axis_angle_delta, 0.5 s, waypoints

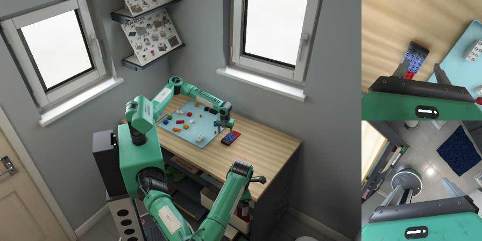R 447 -366 272, 0 0 -100, 0 -100 0, 110. L 607 313 72, 0 0 -100, -81 59 0, 68. Base. Camera 123 -1094 1374, 11 78 -62, 98 -20 -8

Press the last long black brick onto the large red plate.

right position: 0.0 0.0 0.0
left position: 0.6 7.9 0.3; rotation: 0.00 0.00 1.00 34.2
base: 0.0 0.0 0.0
